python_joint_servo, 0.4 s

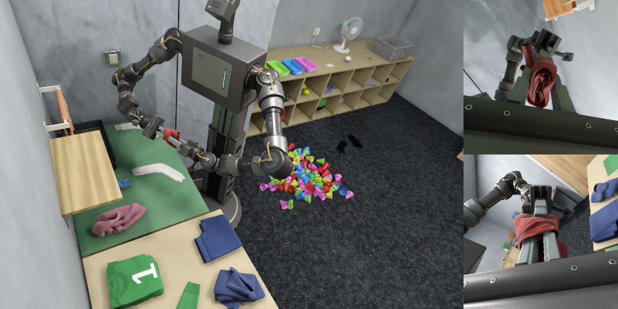R joints 29 40 -56 116 -26 18 89, 390 -14 1151, 0 100 0, 71 0 -71, 10. L joints 68 41 -120 116 24 18 -157, 389 15 1151, 0 -100 1, 85 1 53, 31. Torso joints 937. Base. Camera 1138 690 2058, -65 -32 -69, -56 81 15
right.servo_j([0.512, 0.702, -0.983, 2.019, -0.462, 0.311, 1.551])
right.gripper.move(0.010)
left.servo_j([1.179, 0.720, -2.090, 2.019, 0.412, 0.319, -2.748])
left.gripper.move(0.031)
torso.move(0.937)
base.move(0.000, 0.000, 0.000)

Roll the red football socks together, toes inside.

right.servo_j([0.502, 0.744, -0.968, 2.023, -0.461, 0.351, 1.553])
left.servo_j([1.183, 0.719, -2.091, 2.017, 0.408, 0.321, -2.747])
left.gripper.move(0.027)
